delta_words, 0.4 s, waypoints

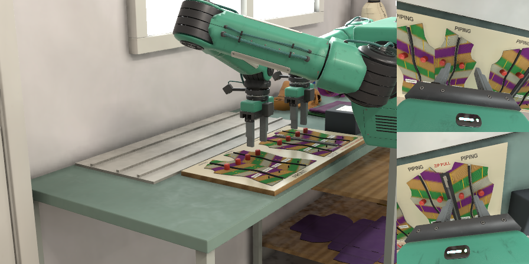R 308 472 1883, 0 100 0, 60 0 80, 52. L 157 471 1693, -1 100 0, 60 1 80, 60. Base. Camera 532, -1 25 97, 100 2 0

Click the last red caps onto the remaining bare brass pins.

R right 1 up 24 away 1 tipaway 0 open 27 L up 25 away 2 tipaway 0 open 20 B500500500
